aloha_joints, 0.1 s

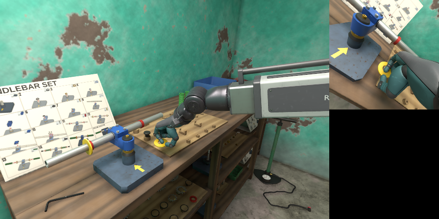R joints -30 77 41 -14 -42 22, 594 294 51, 0 0 -100, 97 25 0, 0, tips 18 36 104, 19 59 104, 6 32 73, -8 28 67, -17 31 59. Torso joints 687. Base. Camera 83 650 433, 77 -53 -36, -56 -83 2
[-0.516, 1.347, 0.041, -0.237, -0.733, 0.391, 0.00, 0.018, 0.036, 0.104, 0.019, 0.059, 0.104, 0.006, 0.032, 0.073, -0.008, 0.028, 0.067, -0.017, 0.031, 0.059, 0.687, 0.000, 0.000, 0.000]

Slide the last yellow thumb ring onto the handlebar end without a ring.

[-0.464, 1.353, 0.036, -0.192, -0.728, 0.315, 0.00, 0.018, 0.039, 0.102, 0.020, 0.055, 0.102, 0.006, 0.032, 0.073, -0.008, 0.028, 0.066, -0.016, 0.031, 0.059, 0.687, 0.000, 0.000, 0.000]
